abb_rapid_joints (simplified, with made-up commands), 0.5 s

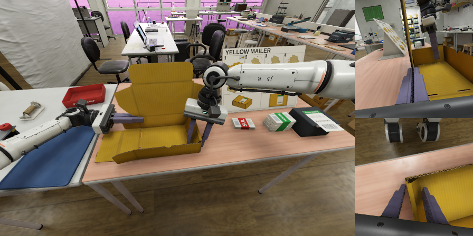R joints 100 26 -104 93 -72 76 -105, 445 -69 831, -13 13 -98, 22 97 10, 41. L joints 55 49 -69 66 -18 69 -103, 538 154 864, 9 -99 -10, -100 -9 1, 3. Torso joints 268. Base. Head 0 44. Camera 151 0 1241, 72 0 -70, 0 -100 0
T_ROB_R: MoveAbsJ [99.6,26.4,-104.2,92.6,-71.5,76.4,-105.4], v10, fine, tool0;
T_ROB_R: g_MoveTo 40.5;
T_ROB_L: MoveAbsJ [54.7,49.3,-68.8,65.8,-18.5,69.3,-103.4], v10, fine, tool0;
T_ROB_L: g_MoveTo 2.9;
Set_torso [268.1];
Set_base [0.0,0.0,0.0];
Set_head [0.1,44.1];

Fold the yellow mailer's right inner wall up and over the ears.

T_ROB_R: MoveAbsJ [101.9,22.6,-107.1,95.8,-79.8,77.0,-108.9], v40, fine, tool0;
T_ROB_R: g_MoveTo 0.0;
T_ROB_L: MoveAbsJ [55.3,47.8,-69.5,64.7,-18.8,71.5,-102.5], v20, fine, tool0;
T_ROB_L: g_MoveTo 0.0;
Set_base [0.1,-0.1,0.0];
